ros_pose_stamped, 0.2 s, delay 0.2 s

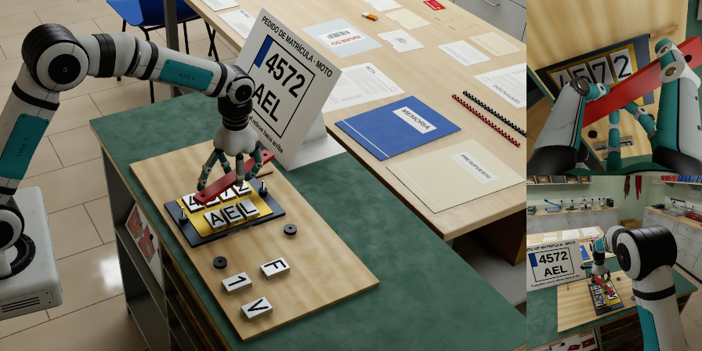R 612 109 954, 0 1 -100, 46 -89 -1, 33, tips 0 -25 146, 90 -29 145, 14 20 146, -14 19 146, -89 -29 145. Base. Camera 199 -1145 1990, 28 73 -62, 94 -35 1
pose: {position: {x: 0.6116, y: 0.1090, z: 0.9538}, orientation: {x: -0.971, y: -0.239, z: -0.003, w: 0.005}}
gripper: {position: 0.0328}
thumb: {thumb_x: 0.0000, thumb_y: -0.0249, thumb_z: 0.1460}
index: {index_x: 0.0895, index_y: -0.0292, index_z: 0.1447}
middle: {middle_x: 0.0142, middle_y: 0.0196, middle_z: 0.1458}
ring: {ring_x: -0.0142, ring_y: 0.0195, ring_z: 0.1459}
little: {little_x: -0.0890, little_y: -0.0287, little_z: 0.1448}
base: {forward: 0.0000, left: 0.0000, turn_left: 0.000}

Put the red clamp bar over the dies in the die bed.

pose: {position: {x: 0.5779, y: 0.0927, z: 0.9434}, orientation: {x: -0.997, y: -0.083, z: 0.002, w: 0.000}}
gripper: {position: 0.0179}
thumb: {thumb_x: 0.0000, thumb_y: -0.0158, thumb_z: 0.1415}
middle: {middle_x: 0.0133, middle_y: 0.0136, middle_z: 0.1436}
ring: {ring_x: -0.0122, ring_y: 0.0126, ring_z: 0.1431}
little: {little_x: -0.0891, little_y: -0.0287, little_z: 0.1447}
base: {forward: 0.0001, left: 0.0001, turn_left: 0.000}
